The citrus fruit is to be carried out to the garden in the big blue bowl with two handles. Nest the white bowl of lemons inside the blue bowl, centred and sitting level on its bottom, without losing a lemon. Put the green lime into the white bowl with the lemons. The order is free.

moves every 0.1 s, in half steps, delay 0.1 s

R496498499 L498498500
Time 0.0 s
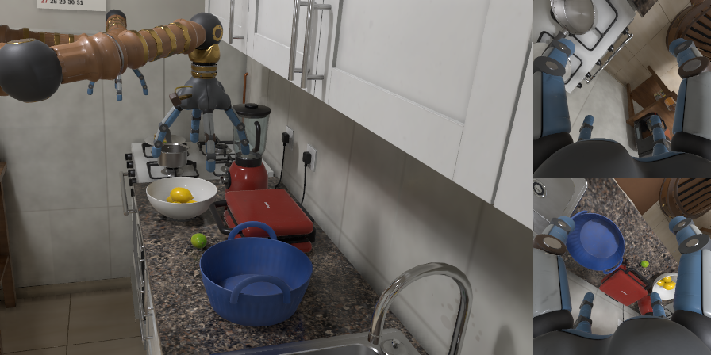C521 R467606557500600500472500596195t500390679i609500679m500609679r391500679e397548479 L357625789500600500528500404195t500610679i610500679m500390679r390500679e374568687

Rt500498499i503500499m500503499r497500499
Rt500490494i510500495m500510495r490500495
Rt500480487i520500489m500520489r480500489 L496500499
Rt500478483i524500485m500524485r476500485
Rt500483486i519500487m500519487r481500487
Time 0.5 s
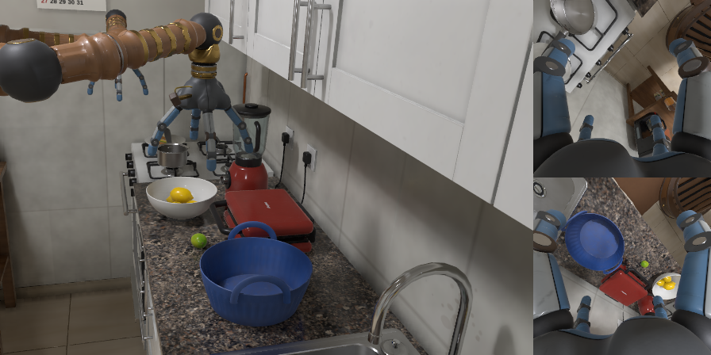C521 R467606557500600500472500596195t500375670i623500672m500623672r377500672e397548479 L357625789500600500528500404195t500610679i610500679m500390679r390500679e374568687

Ri511500492m500511492r489500492
Rt500497497
hold
hold
R494502511
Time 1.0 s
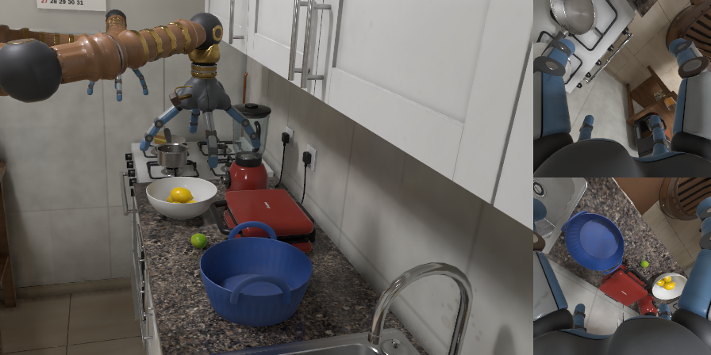C521 R467606557500600500472500596195t500363659i638500662m500638662r362500662e397548479 L357625789500600500528500404195t500610679i610500679m500390679r390500679e374568687

R491510527
R485520550
R481530572e526514547
R476536587e530514558
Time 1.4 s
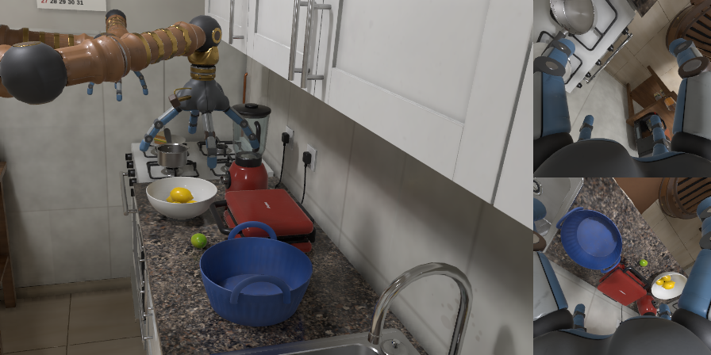C521 R466608563500600500472500596195t500363659i638500662m500638662r362500662e399550482 L357625788500600500528500404195t500610679i610500679m500390679r390500679e374568687

R475536593e530522560
R474538595e529524564
R472540597e528524570
R472540597e527526576
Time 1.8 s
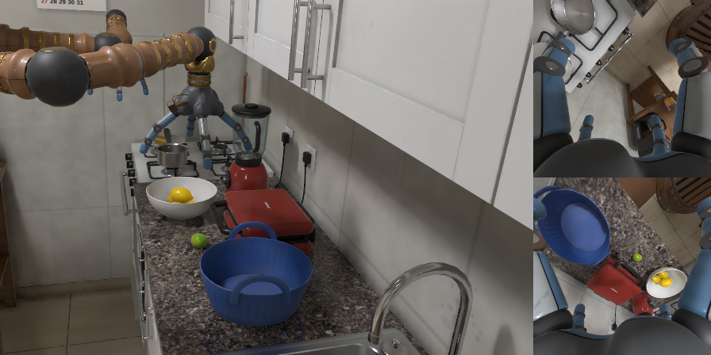C521 R461618586500600499472500596195t500363659i638500662m500638662r362500662e407554498 L357625789500600500528500404195t500610679i610500679m500390679r390500679e374568687

R474540595e523526575
R474540595e520526579 Le500502502
R472538595e519526583
R472540595e515526584
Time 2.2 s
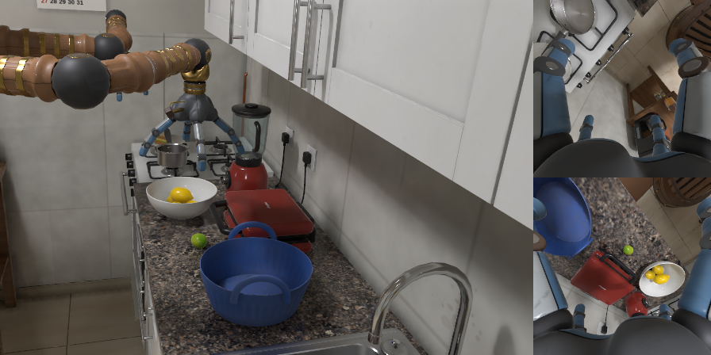C521 R456626605499600499472500596195t500363659i638500662m500638662r362500662e411558511 L357625789500600500528500404195t500610679i610500679m500390679r390500679e374568687

R474540595
R475540593
R475538593e504522590
R473540593e499524593
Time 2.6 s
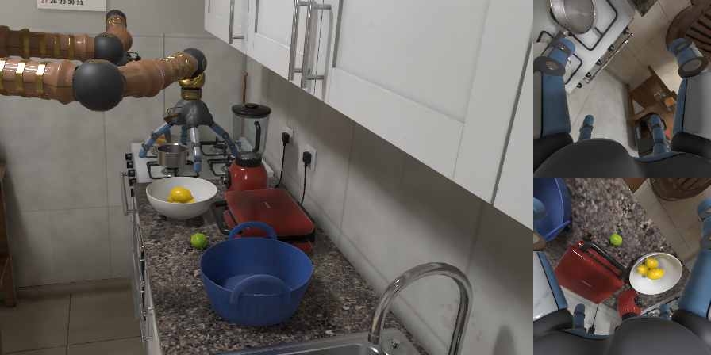C521 R450637629499600499472501596195t500363659i638500662m500638662r362500662e413564534 L357625789500600500528500404195t500610679i610500679m500390679r390500679e374568687

R473540593e495524595
R473542593e490528598
R475542593e484528597
R475542591e480526600
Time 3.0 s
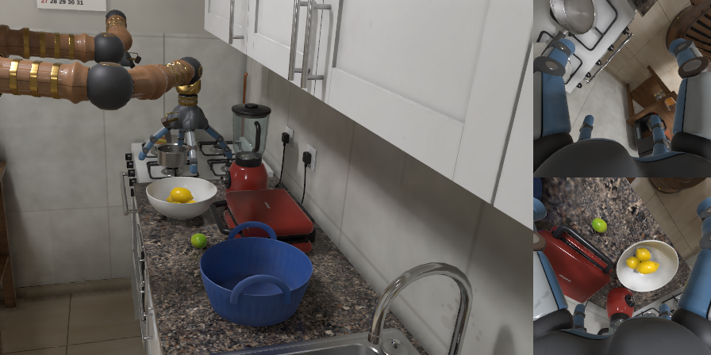C521 R446645648499600499472501596195t500363659i638500662m500638662r362500662e412568550 L357625789500600500528500404195t500610679i610500679m500390679r390500679e374568687

R475544589e474528599
R476550587e467530600
R477556583
R481560570
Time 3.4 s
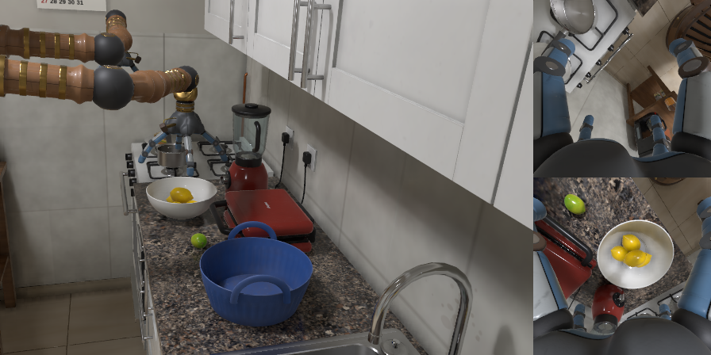C521 R441656669499600499472501596195t500363659i638500662m500638662r362500662e407574571 L357625789500600500528500404195t500610679i610500679m500390679r390500679e374568687

R484560552
R490550531
R495540513
R498524502
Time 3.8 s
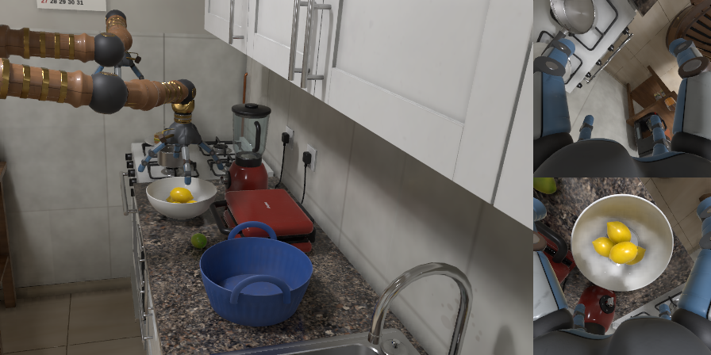C521 R437669682499600499472501596195t500363659i638500662m500638662r362500662e399581586 L357625789500600500528500404195t500610679i610500679m500390679r390500679e374568687

hold
R499498496
hold
hold
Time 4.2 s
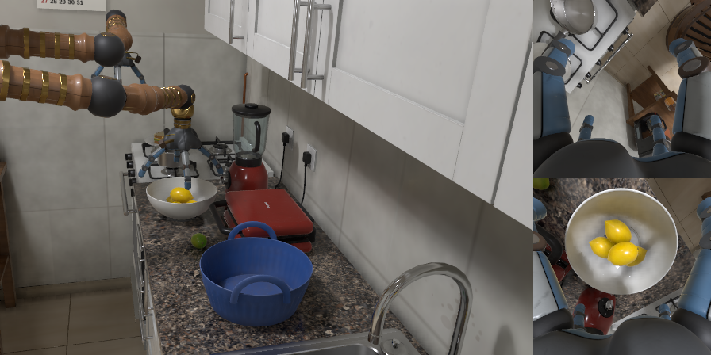C521 R438673683500600500472500596195t500363659i638500662m500638662r362500662e398583587 L357625789500600500528500404195t500610679i610500679m500390679r390500679e374568687

hold
hold
R497496493
R495494493
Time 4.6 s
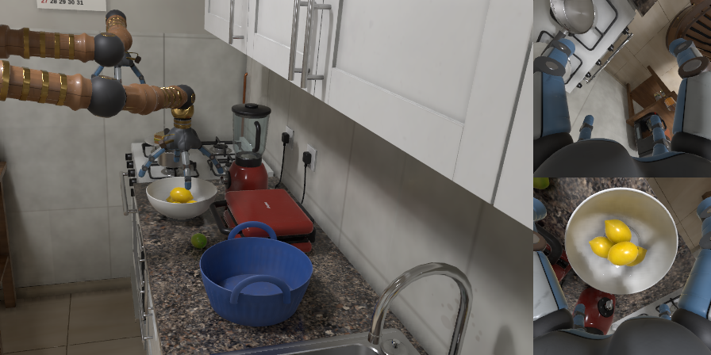C521 R438673683500600500472500596195t500363659i638500662m500638662r362500662e398583587 L357625789500600500528500404195t500610679i610500679m500390679r390500679e374568687

hold
hold
R499498496
hold
R499504496
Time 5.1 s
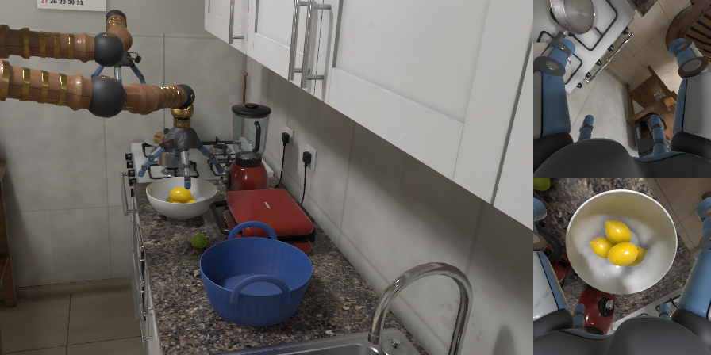C521 R437672683500600500472500596195t500363659i638500662m500638662r362500662e399583586 L357625789500600500528500404195t500610679i610500679m500390679r390500679e374568687

R499520496e489506518
R498538498
R498548498
R499550496
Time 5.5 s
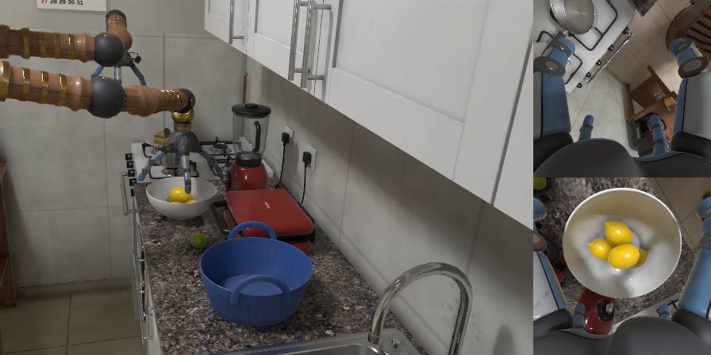C521 R438677683500600500472500596195t500363659i638500662m500638662r362500662e398584588 L357625789500600500528500404195t500610679i610500679m500390679r390500679e374568687

R497540495
R496528497
R497522495
R497516495
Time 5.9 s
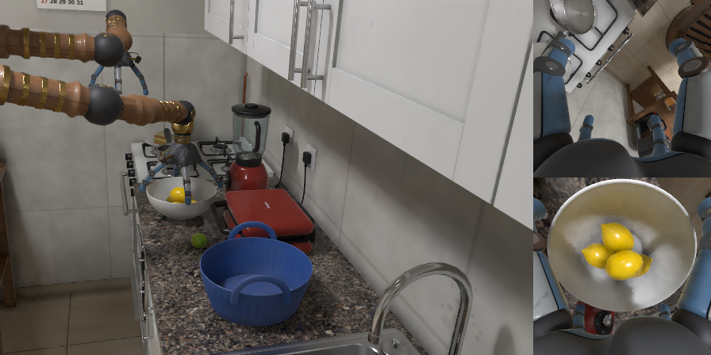C521 R438688683499600500472500596195t500363659i638500662m500638662r362500662e395591591 L357625789500600500528500404195t500610679i610500679m500390679r390500679e374568687

R499506496
R498500498
hold
hold
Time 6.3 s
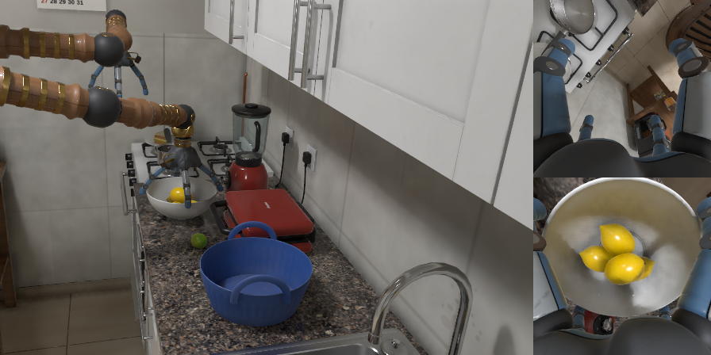C521 R438690683500600500472500596195t500363659i638500662m500638662r362500662e394591591 L357625789500600500528500404195t500610679i610500679m500390679r390500679e374568687

Rt500505504i495500502m500495502r505500502
Rt500510509i489500506m500489506r511500506
Rt500511510i487500508m500501500r513500508
Rt500501500i497500503m500496503r504500503
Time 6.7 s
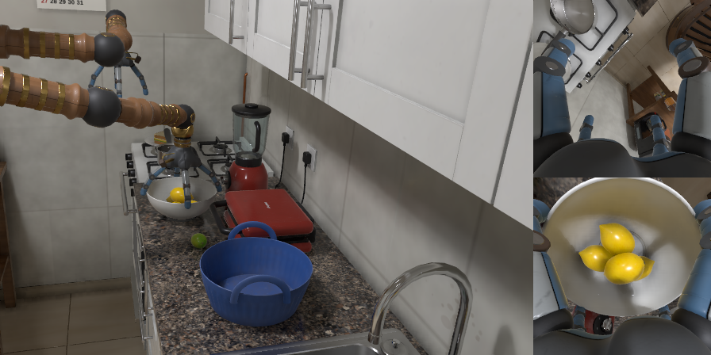C521 R438689683500600499472501596195t500367663i633500664m500636663r367500664e394591591 L357625789500600500528500404195t500610679i610500679m500390679r390500679e374568687

Rt500511504i479500511m500476513r521500511
Rt500522508i459499516m500454518r541499516
Rt500529511i449500516m500447518r551500517
R497500493500500498500
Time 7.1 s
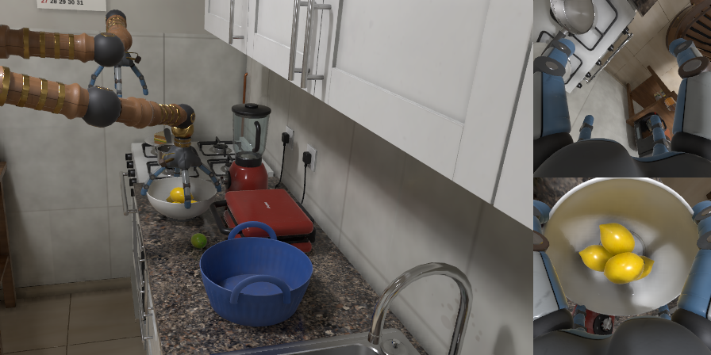C521 R438689683500600500472500596195t500368662i631500666m500633665r368500665e394591591 L357625789500600500528500404195t500610679i610500679m500390679r390500679e374568687

Ri451501516
hold
hold
R497490495
R497476495
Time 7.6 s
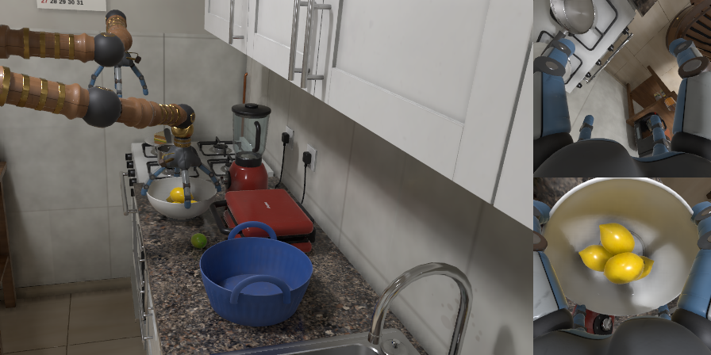C521 R438689683500600500472500596195t500368662i631500666m500633665r368500665e395591590 L357625789500600500528500404195t500610679i610500679m500390679r390500679e374568687

R499452496
R498426498e511462498
R497396495e516450499
R495384495t500529511i453500515r550501516e515450497
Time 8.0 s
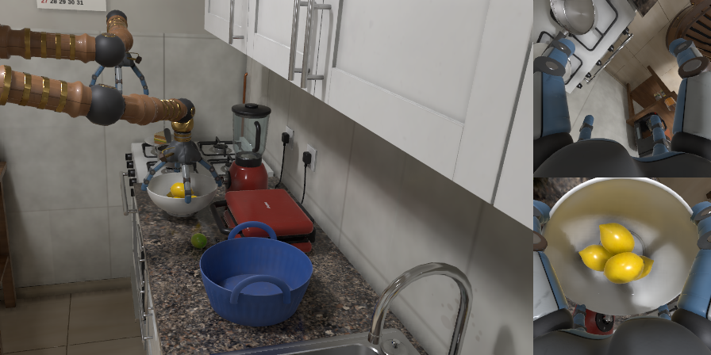C521 R438682683500600500472500596195t500368663i631500666m500633665r368500665e397587587 L357625789500600500528500404195t500610679i610500679m500390679r390500679e374568686

R497382493500498500500e513448496
R500384490500494502500e511444498
R511388472500490502500e517446487
R523398451500488500500e522454469
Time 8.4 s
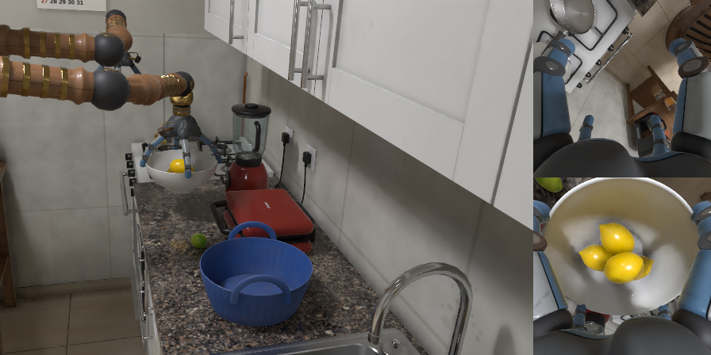C521 R438659682501600500470500595195t500368662i631500666m500633665r369500665e402576582 L356625789500600500528500404195t500610679i610500679m500390679r390500679e374567687

R536422427500488500500e525466452
R543446412500486502500e523476439
R546470403500486502500e522488435
R547484401498488502500e516500434
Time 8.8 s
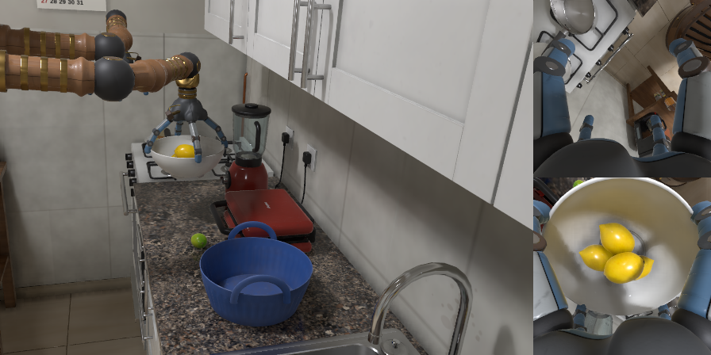C521 R446643665501600501459500591195t500368662i631500666m500633665r369500665e410567563 L357625789500600500528500404195t500610679i610500679m500390679r390500679e374568687

R549490401498488500500e514500435
R548490403500486500500e512496435
R547490401500486500500e510498437
R547488401498488500500e506500444
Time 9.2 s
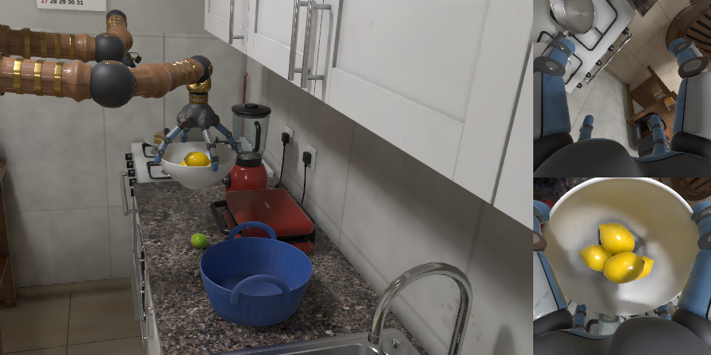C521 R456643646501600501451500587195t500368662i631500666m500633665r369500665e413567550 L357625789500600500528500404195t500610679i610500679m500390679r390500679e374568687

R547488401498490500500e504500448
R547490401498488500500t500530512m498449517e500500445
R547490401498488500500e500498453
R546490403498488500500e498496455
